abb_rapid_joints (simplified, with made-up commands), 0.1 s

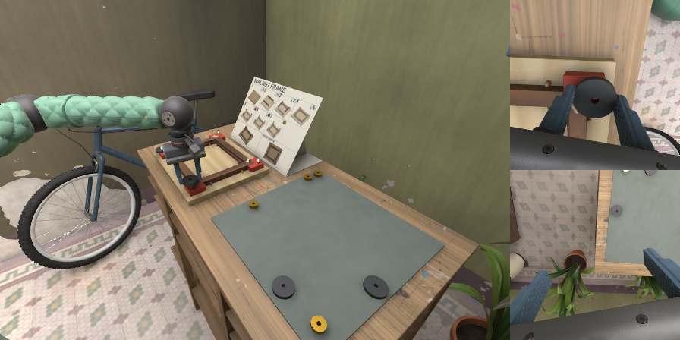R joints 126 60 -92 98 -67 115 -138, 678 -419 483, 0 0 -100, 0 100 0, 110. L joints 86 58 -85 124 -91 93 -50, 633 239 86, 0 0 -100, -90 44 0, 46. Torso joints 601. Base. Camera 284 -330 519, 64 55 -54, 64 -77 -3
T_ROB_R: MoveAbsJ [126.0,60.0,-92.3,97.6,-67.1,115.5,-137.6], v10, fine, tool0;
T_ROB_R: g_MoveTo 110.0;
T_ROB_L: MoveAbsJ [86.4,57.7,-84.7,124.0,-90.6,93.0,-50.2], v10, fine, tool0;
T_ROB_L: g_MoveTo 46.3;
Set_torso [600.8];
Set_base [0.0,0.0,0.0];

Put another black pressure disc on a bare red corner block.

T_ROB_L: MoveAbsJ [86.3,57.6,-84.7,123.9,-90.8,92.8,-50.2], v10, fine, tool0;
T_ROB_L: g_MoveTo 36.4;
Set_base [0.1,0.0,0.0];
